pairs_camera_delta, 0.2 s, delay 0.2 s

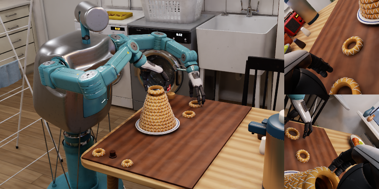R 62 -32 1815, 9 92 39, 99 -11 4, 66, tips 15 5 124, 22 85 125, 4 86 125. L 278 21 2065, 6 93 36, -33 -32 88, 93, tips 15 7 124, 21 -100 126, 4 -101 126. Base. Camera 881, -5 -92 -39

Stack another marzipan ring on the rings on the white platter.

R: position x=+2 y=+5 z=+1 rotation rx=+0.0 ry=-0.1 rz=+0.0 grip=-15 thumb thumb_x=+1 thumb_y=+18 thumb_z=-1 index index_x=+0 index_y=-12 index_z=-1 middle middle_x=+0 middle_y=-6 middle_z=-1 | L: position x=+1 y=+8 z=+3 grip=-9 thumb thumb_x=+0 thumb_y=-5 thumb_z=+0 index index_x=+0 index_y=+4 index_z=+0 middle middle_x=+0 middle_y=+4 middle_z=+0 | base forward=+0 left=+0 turn_left=+0.0
